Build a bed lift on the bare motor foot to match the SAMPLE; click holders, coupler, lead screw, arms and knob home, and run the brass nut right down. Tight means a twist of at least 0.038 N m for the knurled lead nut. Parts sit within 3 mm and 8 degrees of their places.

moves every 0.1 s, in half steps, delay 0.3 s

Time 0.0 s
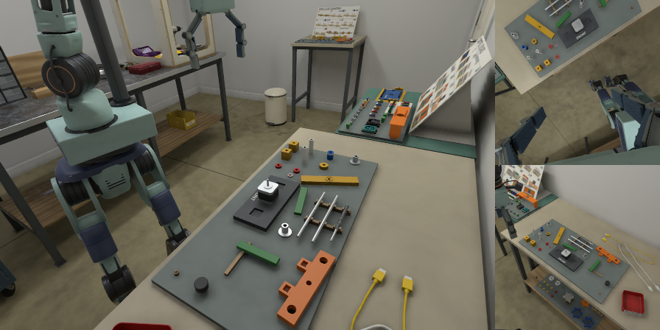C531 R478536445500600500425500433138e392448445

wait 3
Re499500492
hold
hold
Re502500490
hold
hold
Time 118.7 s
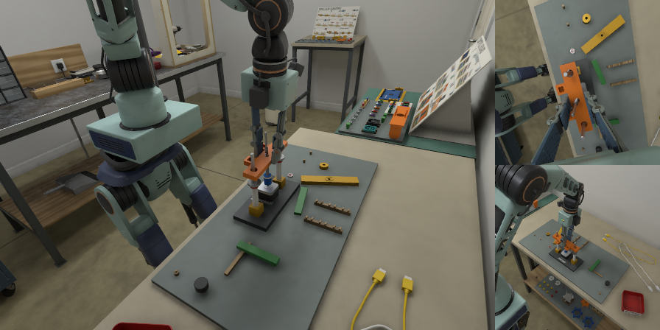C531 R506575388495599510586509450032e437459401

R500502500500504500500
hold
R500502500
hold
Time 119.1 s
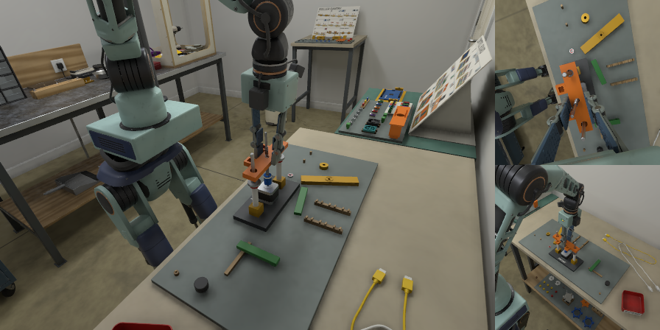C531 R506575388495599510585509448031e437459401

hold
hold
R500500502
R500502502
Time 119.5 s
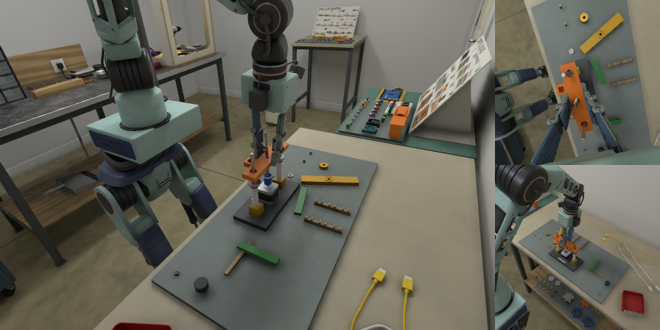C531 R506576388495599510584509447031e437459401

hold
R500502500500496500500
R500502500500494500500
hold
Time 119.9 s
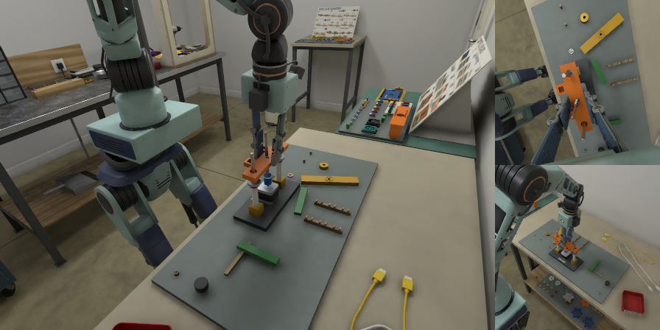C531 R506576388495599510584509447031e437459401

R498504500
hold
R500504500
R500504500498498502500
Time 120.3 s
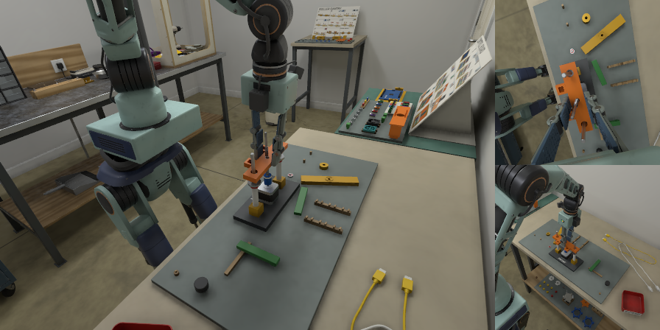C531 R506576388496599510586509449032e437460400

R500502500
hold
hold
R500498500496500501500
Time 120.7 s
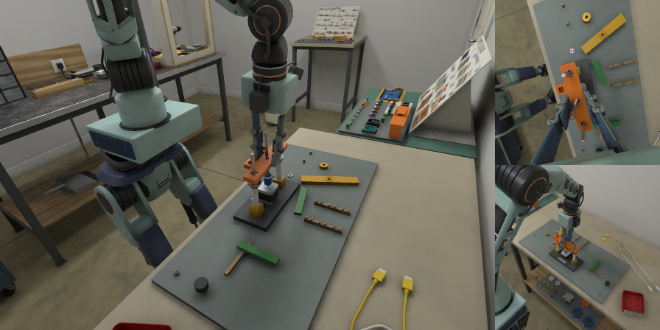C531 R506576388495599510586509450032e437460400

R500494502493500503500
R502494502495502503500
hold
R500500500500504500500
